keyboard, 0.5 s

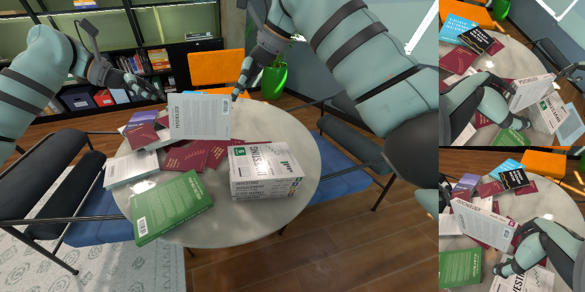R 26 158 353, -55 71 -44, 1 53 85, 45, tips 13 3 104, 10 84 103, 5 37 63. L -170 160 373, 79 40 -46, -21 -53 -82, 36, tips 13 -3 104, 16 -65 106, 5 -37 62. Base. Head 10 19. Camera 1154, -4 67 74, 100 6 0

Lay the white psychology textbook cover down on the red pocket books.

R> x9 index 0 -6 0 L> index -3 -4 -1
